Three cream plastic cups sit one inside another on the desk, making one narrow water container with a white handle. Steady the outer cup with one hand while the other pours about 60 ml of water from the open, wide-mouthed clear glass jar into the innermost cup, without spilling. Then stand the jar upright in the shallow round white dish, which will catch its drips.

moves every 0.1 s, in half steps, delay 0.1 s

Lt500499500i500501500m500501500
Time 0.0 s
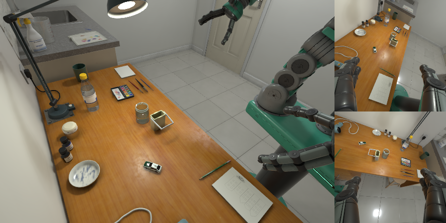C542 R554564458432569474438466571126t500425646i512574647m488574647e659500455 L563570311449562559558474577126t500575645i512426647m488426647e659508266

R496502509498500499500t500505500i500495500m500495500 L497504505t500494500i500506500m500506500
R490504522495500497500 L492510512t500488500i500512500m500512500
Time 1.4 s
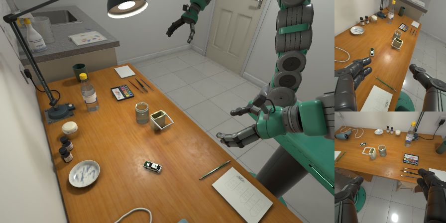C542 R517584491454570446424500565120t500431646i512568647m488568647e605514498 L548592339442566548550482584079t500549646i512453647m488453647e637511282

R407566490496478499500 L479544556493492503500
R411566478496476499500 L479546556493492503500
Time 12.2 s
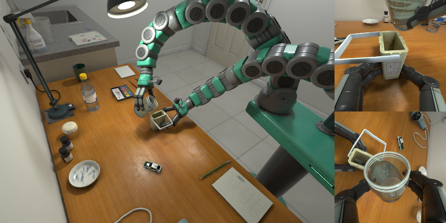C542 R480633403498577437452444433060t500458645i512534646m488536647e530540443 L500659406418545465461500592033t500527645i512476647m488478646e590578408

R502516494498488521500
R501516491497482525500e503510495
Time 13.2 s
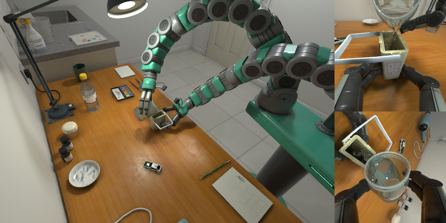C542 R481636399489571431489430429060t500458645i512534646m488536647e532541444 L500659406418545465461500592033t500528645i512476647m488478646e590578408

R499498502501500503500
R499498502499500504500
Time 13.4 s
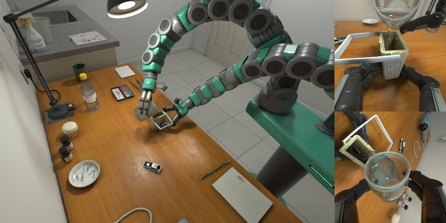C542 R481636399489571431489430429060t500458645i512534646m488536647e533541444 L500659406418545465461500592033t500528645i512476647m488478646e590578408

hold
R500498500498500503500
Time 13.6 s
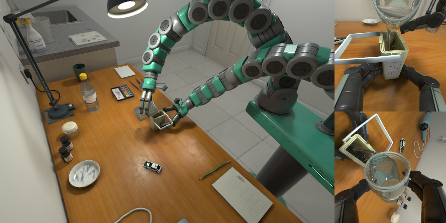C542 R481636400488571431490430430060t500458645i512534646m488536647e533541444 L500659406418545465461500592033t500528645i512476647m488478646e590578408

hold
R500498500499500504500
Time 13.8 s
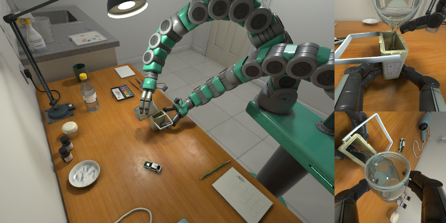C542 R481636399487570430491429430060t500458645i512534646m488536647e533541445 L500659406418545465461500592033t500528645i512476647m488478646e590578408

hold
R502498501499500504500
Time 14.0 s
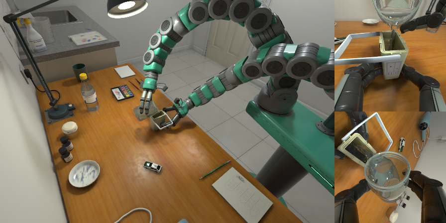C542 R481636399486570430492429430060t500458645i512534646m488536647e533541445 L500659406418545465461500592033t500528645i512476647m488478646e590578408

hold
R502498501498500503500
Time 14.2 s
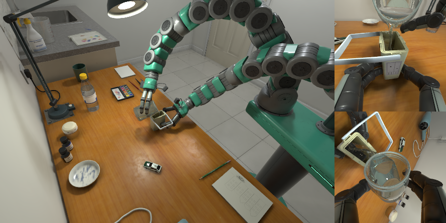C542 R481636400485570430493429430060t500458645i512534646m488536647e534540445 L500659406418545465461500592033t500528645i512476647m488478646e590578408

hold
R503498499499500502500
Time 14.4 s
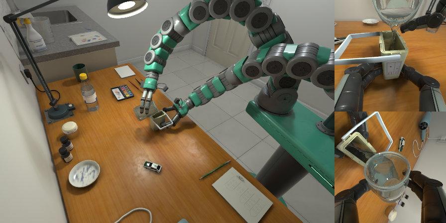C542 R481636400484569429494428431060t500458645i512534646m488536647e534540445 L500659406418545465461500592033t500528645i512476647m488478646e590578408

R503498499501500503500
R502498501499500504500
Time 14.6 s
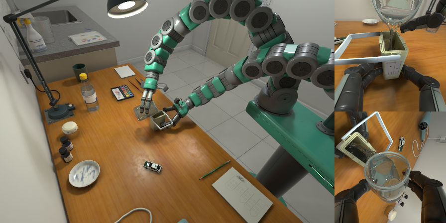C542 R481635400484569429495428431060t500458645i512534646m488536647e535540446 L500659406418545465461500592033t500528645i512476647m488478646e590578408

hold
R500500500498500503500
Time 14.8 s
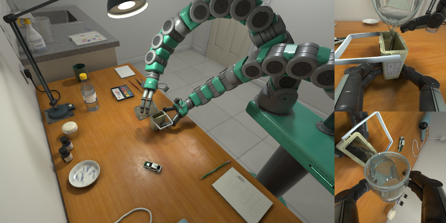C542 R481635400483568429495428431060t500458645i512534646m488536647e535540446 L500659406418545465461500592033t500528645i512476647m488478646e590578408

hold
R500498500499500504500
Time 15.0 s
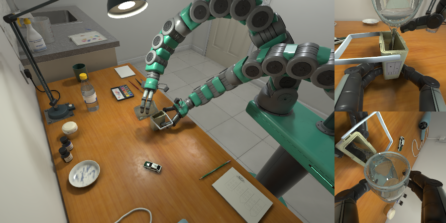C542 R481636400482568429496427432060t500458645i512534646m488536647e535540447 L500659406418545465461500592033t500528645i512476647m488478646e590578408

R500498500499500504500
R500498500499500504500
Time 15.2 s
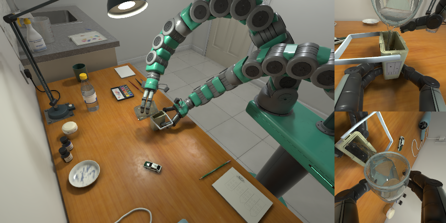C542 R481635399481567428497427432060t500458645i512534646m488536647e536540447 L500659406418545465461500592033t500528645i512476647m488478646e590578408

R499498502499500504500
hold
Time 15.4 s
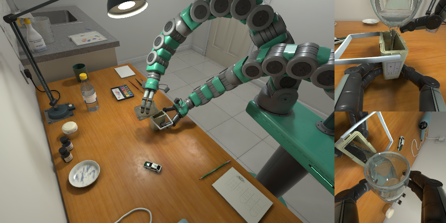C542 R481635399480567428498427432060t500458645i512534646m488536647e536540448 L500659406418545465461500592033t500528645i512476647m488478646e590578408

R501498503498500503500
R502498501499500504500
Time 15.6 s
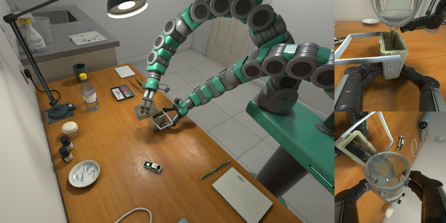C542 R481635400480566428499426432060t500458645i512534646m488536647e536540448 L500659406418545465461500592033t500528645i512476647m488478646e590578408

R502498501499500504500
R500498500
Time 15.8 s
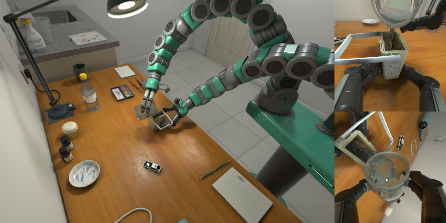C542 R481635400478566428500426433060t500458645i512534646m488536647e536541449 L500659406418545465461500592033t500528645i512476647m488478646e590578408

R497500501502500489500
R496502499507500476500
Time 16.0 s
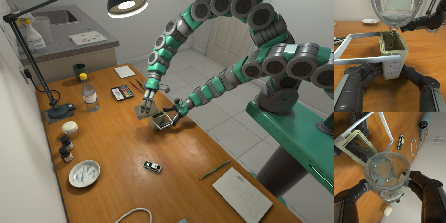C542 R481635400478566428500426433060t500458645i512534646m488536647e537541449 L500659406418545465461500592033t500528645i512476647m488478646e590578408

R493504503511506466500
R497506505509512462500
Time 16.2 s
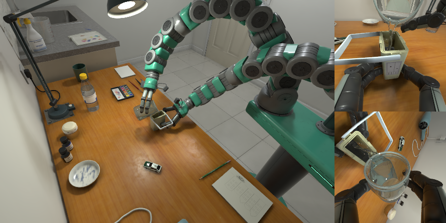C542 R481636400485570430493429430060t500458645i512534646m488536647e535540446 L500659406418545465461500592033t500528645i512476647m488478646e590578408

R494498508508522464500
R495492514505526467500
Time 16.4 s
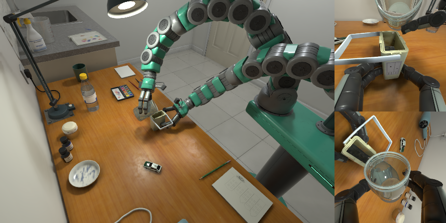C542 R480636401492574433479433429060t500458645i512534646m488536647e532541443 L500659406418545465461500592033t500528645i512476647m488478646e590578408

R497490512504526473500
R499494512502520479500
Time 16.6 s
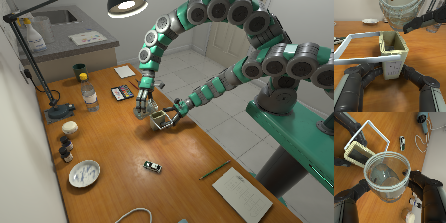C542 R480635402494576435465438430060t500458645i512534646m488536647e531540442 L500659406418545465461500592033t500528645i512476647m488478646e590578408

R499498504502510489500
R499498502501504496500
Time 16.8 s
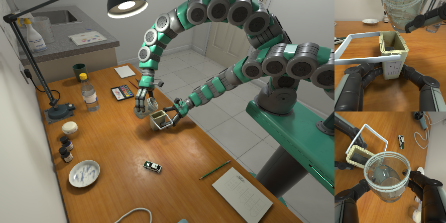C542 R480635403495577436456441432060t500458645i512534646m488536647e531540442 L500659406418545465461500592033t500528645i512476647m488478646e590578408

hold
hold
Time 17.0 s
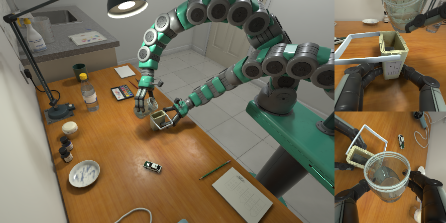C542 R480635403495577436455441433060t500458645i512534646m488536647e531540442 L500659406418545465461500592033t500528645i512476647m488478646e590578408

hold
hold
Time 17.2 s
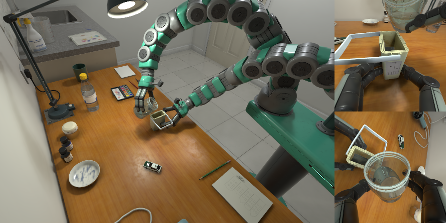C542 R480635403495577436455441433060t500458645i512534646m488536647e531540442 L500659406418545465461500592033t500528645i512476647m488478646e590578408

hold
hold
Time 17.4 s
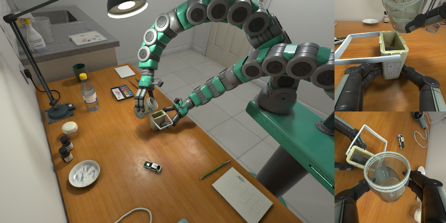C542 R480635403495577436455441433060t500458645i512534646m488536647e531540442 L500659406418545465461500592033t500528645i512476647m488478646e590578408

hold
hold
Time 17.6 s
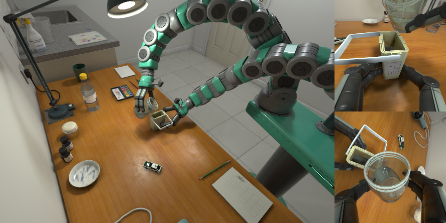C542 R480635403495577436455441433060t500458645i512534646m488536647e531540442 L500659406418545465461500592033t500528645i512476647m488478646e590578408

hold
hold
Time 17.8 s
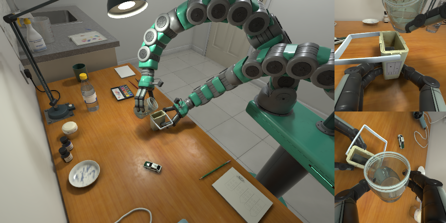C542 R480635403495577436455441433060t500458645i512534646m488536647e531540442 L500659406418545465461500592033t500528645i512476647m488478646e590578408

hold
hold
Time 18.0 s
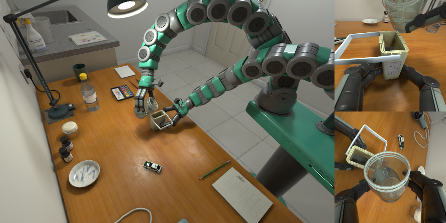C542 R480635403495577436455441433060t500458645i512534646m488536647e531540442 L500659406418545465461500592033t500528645i512476647m488478646e590578408

hold
R498498499500502500500 Lt500490497i500510497
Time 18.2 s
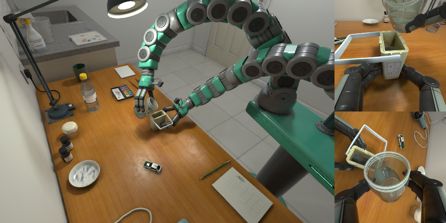C542 R480635403495577436455441433060t500458645i512534646m488536647e531540442 L500659406418545465461500592033t500528645i512476647m488478646e590578408

R495498494499506497500 Lt500496499i500504499m500503499
R491496489499510494500 Lt500501500i500499500m500499500
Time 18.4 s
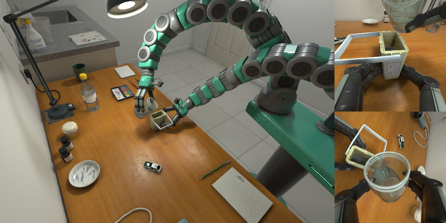C542 R479635402494577436454441434060t500458645i512534646m488536647e531540442 L500659406418545465461500592034t500528645i512476647m488478646e590578408

R487494484497512493500 L502500501t500501500
R483492479497516493500 L509500504501504498500t500501500i500498500m500498500
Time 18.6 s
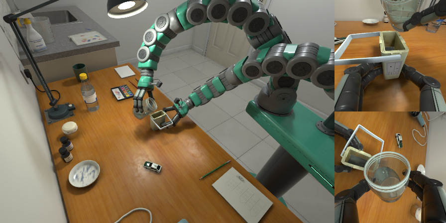C542 R478635401494577436450442435060t500458645i512534646m488536647e531540441 L500659406418545465461500592036t500529645i512475647m488477646e590578408

R479492474496518492500 L520500506501510498500t500502500i500498500m500498500
R475492466495522489500 L532498510499516497500t500504500i500495500m500495500
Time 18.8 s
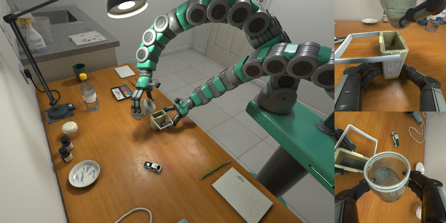C542 R476634399492576436445443439060t500458645i512534646m488536647e530540440 L501659407417546467463500593038t500530645i512474647m488476646e591578408

R469492460495526487500 L541494511501520496500t500510500i500489500m500488500
R463494451493530485500 L548492511502526494500t500514500i500485500m500483500
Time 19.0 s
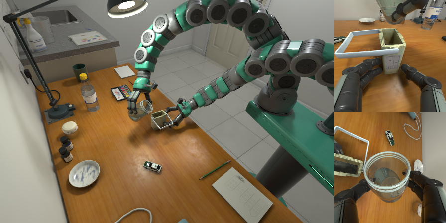C542 R473633395490575435438444445060t500458645i512534646m488536647e530540438 L505658408416546472469500595043t500532645i512471647m488474646e592575406

R455494445491532484500 L553492507500532493500t500514500i500485500m500483500
R451494437491532484500 L553490497500534490500t500507500
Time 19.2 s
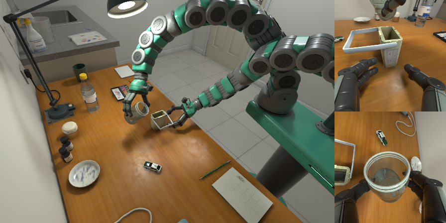C542 R469633390487574434429447453060t500458645i512534646m488536647e528541435 L510658410414548481479500598062t500542645i512462647m488463646e593571403

R448496438490534486500 L550488488500534490500t500503500
R446498434490534486500 L545482477499532487500
